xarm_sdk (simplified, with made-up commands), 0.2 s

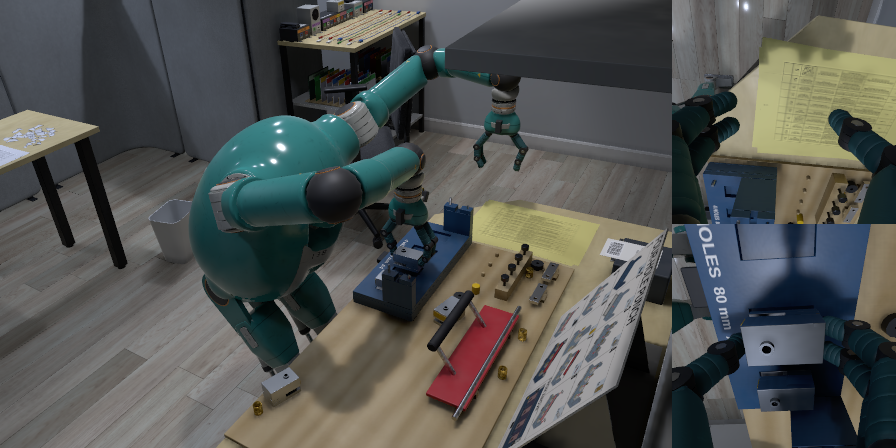R 368 -5 85, 0 -1 -100, 100 1 0, 56, tips 0 -37 145, 12 36 147, -12 36 147. L 427 404 145, 0 -1 -100, 100 7 0, 75, tips 0 46 145, 12 -46 146, -12 -46 146. Base. Camera 886 -1003 852, -50 70 -52, 84 54 -7
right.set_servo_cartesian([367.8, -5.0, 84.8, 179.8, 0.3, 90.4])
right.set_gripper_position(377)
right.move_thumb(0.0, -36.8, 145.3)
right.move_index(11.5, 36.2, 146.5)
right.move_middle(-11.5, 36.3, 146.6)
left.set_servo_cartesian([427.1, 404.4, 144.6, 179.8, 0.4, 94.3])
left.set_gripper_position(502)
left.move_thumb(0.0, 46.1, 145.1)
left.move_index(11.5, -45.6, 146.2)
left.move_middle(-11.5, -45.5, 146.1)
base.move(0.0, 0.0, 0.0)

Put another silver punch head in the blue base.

right.set_servo_cartesian([365.8, -6.2, 81.0, 179.8, 0.3, 90.5])
right.set_gripper_position(277)
right.move_thumb(0.0, -11.5, 138.5)
right.move_index(11.5, 15.7, 142.5)
right.move_middle(-11.5, 16.7, 142.7)
left.set_servo_cartesian([426.9, 404.4, 144.6, 179.8, 0.4, 94.3])
left.set_gripper_position(506)
left.move_thumb(0.0, 46.3, 145.1)
left.move_index(11.5, -45.9, 146.2)
left.move_middle(-11.5, -45.9, 146.1)
